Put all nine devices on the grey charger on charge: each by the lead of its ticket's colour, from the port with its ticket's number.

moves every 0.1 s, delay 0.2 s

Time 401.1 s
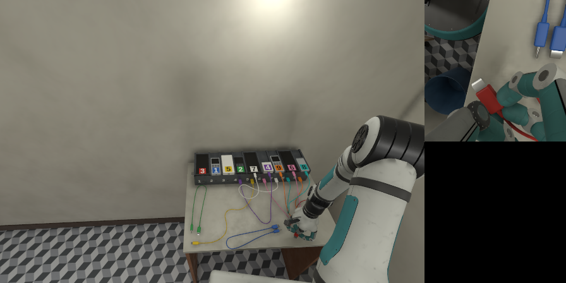C543 R586721336490599487559517579022t500528599i514497633m509512633r491512633l485496634e574564312

R450480508506523501500
R445480510506530502500
R444483512506534503500t500500499
R444489516505537503500
R444495518504539504500
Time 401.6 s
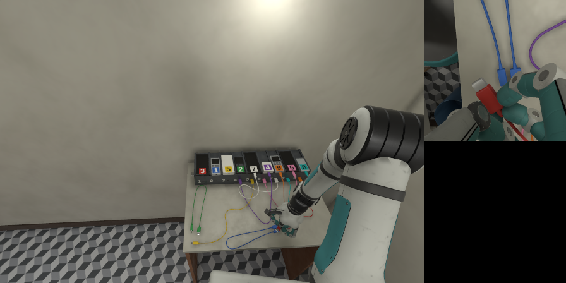C543 R562712342485599500585513551022t500528600i514497633m509511633r491511633l485496634e559554307

R444499520504540504500
R446502522503540503500
R452503521502536503500
R459503521502532504500
R467503521502530505500
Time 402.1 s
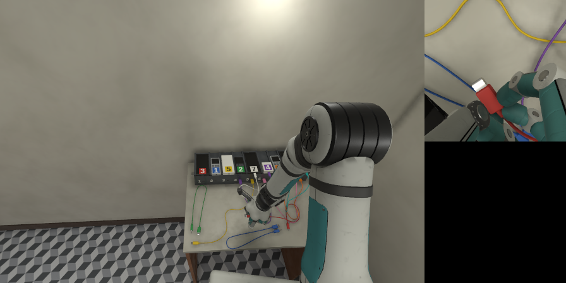C543 R535711352487598516598515489022t500528599i514497633m509511633r491511633l485496634e543554309

R473504523502527506500
R480505525503525502500
R486506527503523497500
R492507528502524500500
R497507529502526505500
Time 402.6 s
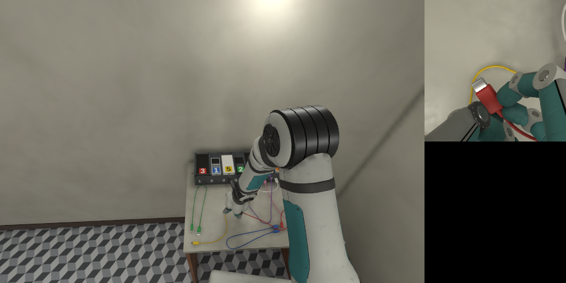C543 R517715367495596526574521436022t500528599i514497633m509511633r491511633l485496634e528561315

R500508531502527507500
R501509534502527507500
R502511538502528506500
R502511540503528506500
R502509534503522505500
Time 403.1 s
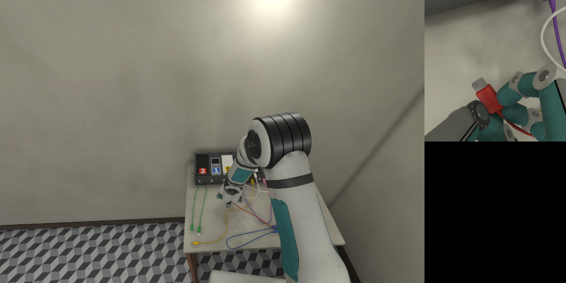C543 R516721384501595530532528410022t500528599i514497633m509511633r491511633l485496634e526571323

R502506525502514504500
R502502513502507502500
hold
hold
hold
